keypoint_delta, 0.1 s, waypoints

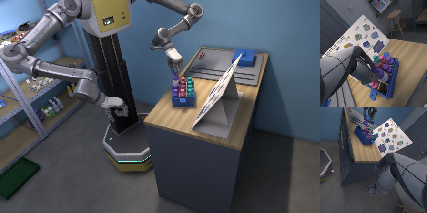R -279 720 846, 0 100 0, 93 0 37, 31, tips 13 18 134, 16 83 135, 7 47 80, -11 44 71. L 18 708 1195, 1 100 -2, -64 2 77, 7, tips 16 -36 134, 18 -68 135, 7 -49 68, -11 -46 60. Base. Camera 1700, -7 62 78, 99 11 0

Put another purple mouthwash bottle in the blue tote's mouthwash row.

R500499500501501500501501501t500500500i500500500m500501499r500500499 L500506500504500495496500505t503476491i503524490m500501501r500501501 B500500500
